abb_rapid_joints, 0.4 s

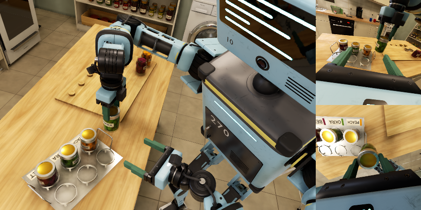R joints 120 62 -84 120 101 -100 -66, 411 -285 197, -2 0 -100, -81 -59 1, 58. L joints 96 31 -91 129 2 -35 73, 411 -95 196, 42 -89 -17, -91 -42 0, 92. Torso joints 438. Base. Camera 648 208 786, -48 -53 -70, -83 54 16
T_ROB_R: MoveAbsJ [120.4,61.7,-83.5,120.4,100.5,-99.9,-66.3], vmax, fine, tool0;
T_ROB_R: g_MoveTo 58.3;
T_ROB_L: MoveAbsJ [95.6,31.3,-91.2,129.5,1.8,-35.0,72.6], vmax, fine, tool0;
T_ROB_L: g_MoveTo 92.0;
Set_torso [438.2];
Set_base [0.0,0.0,0.0];

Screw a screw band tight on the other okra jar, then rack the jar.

T_ROB_R: MoveAbsJ [120.5,48.9,-82.7,109.8,99.3,-100.5,-114.1], vmax, fine, tool0;
T_ROB_R: g_MoveTo 49.2;
T_ROB_L: MoveAbsJ [94.0,16.3,-91.3,111.9,0.3,-32.3,72.6], vmax, fine, tool0;
Set_torso [437.3];
Set_base [0.0,-0.1,0.0];
